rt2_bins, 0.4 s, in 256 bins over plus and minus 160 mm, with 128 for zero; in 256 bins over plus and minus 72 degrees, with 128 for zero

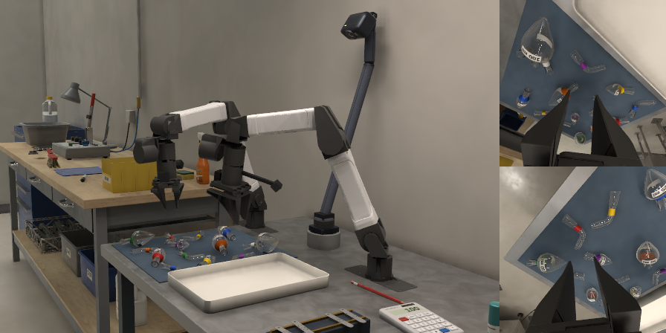R 394 -248 971, -3 4 -100, -84 54 5, 33. L 302 15 976, 1 -20 -98, 89 45 -8, 37. Camera 1057 1299 1331, -51 -85 -14, -85 52 1

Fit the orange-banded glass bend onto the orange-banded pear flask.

0 181 153 116 129 123 196 144 147 114 132 120 112 78 129
